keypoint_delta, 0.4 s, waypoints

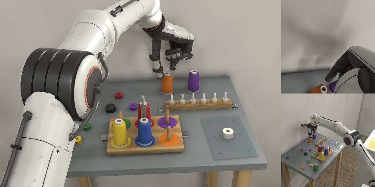R 57 540 944, 1 100 1, 65 -2 76, 23, tips 21 35 177, 22 98 178, 9 61 105, -14 57 94, -30 55 84. Camera 627, -3 55 83, 100 5 0

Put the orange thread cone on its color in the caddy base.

R500521500504500504498500497t500500500i500499500m500500500r500500499l500500500
